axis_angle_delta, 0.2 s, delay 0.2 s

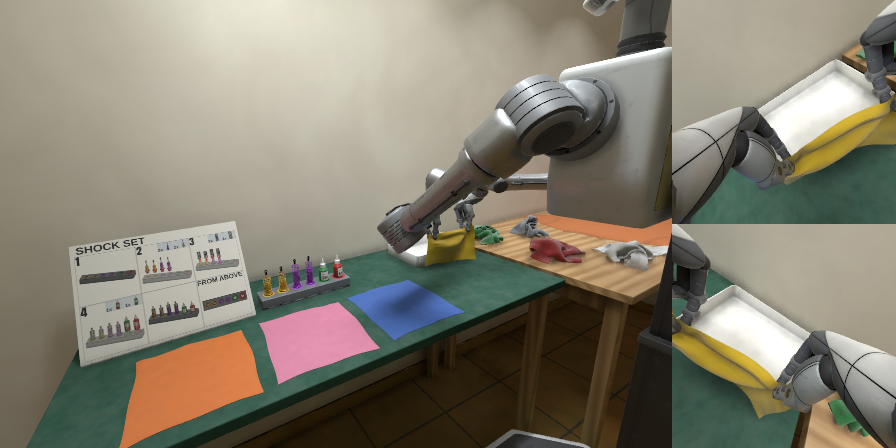R 586 -206 123, -22 9 -97, 97 -1 -22, 0, tips 17 40 134, 19 54 134, 7 48 67, -11 46 60. L 589 -31 123, -23 -8 -97, -97 1 23, 0, tips 17 -42 133, 18 -58 133, 7 -49 67, -11 -46 60. Base. Camera -236 790 482, 87 -43 -25, -46 -89 -6

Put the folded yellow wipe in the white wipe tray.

right position: 4.2 -0.3 -2.1; rotation: 0.39 0.92 0.11 1.1; thumb: 0.4 3.5 -1.7; index: 0.6 -2.8 -1.6; middle: 0.0 0.0 0.0; ring: 0.0 0.0 0.1
left position: 4.1 -0.3 -2.0; rotation: -0.19 0.98 -0.05 0.9; thumb: 0.3 -2.9 -1.3; index: 0.5 2.6 -1.4; middle: 0.0 0.1 0.1; ring: 0.0 0.1 0.1
